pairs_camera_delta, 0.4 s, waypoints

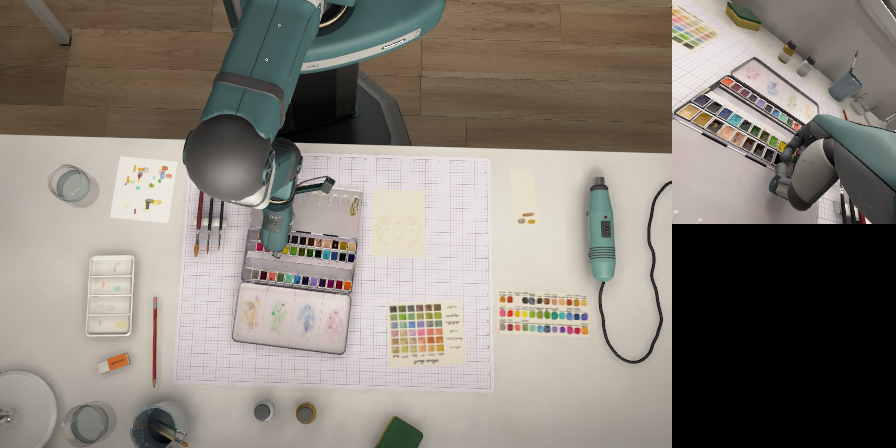R -101 21 1270, 8 8 99, -32 95 -5, 0, tips 18 35 107, 19 55 108, 6 43 74. Camera 2021, 0 -19 -98

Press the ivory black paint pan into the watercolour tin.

position x=+1 y=+0 z=+3 rotation rx=+0.7 ry=+1.0 rz=+0.7 thumb thumb_x=+0 thumb_y=+5 thumb_z=+0 index index_x=+0 index_y=-4 index_z=+0 middle middle_x=+0 middle_y=+0 middle_z=+0
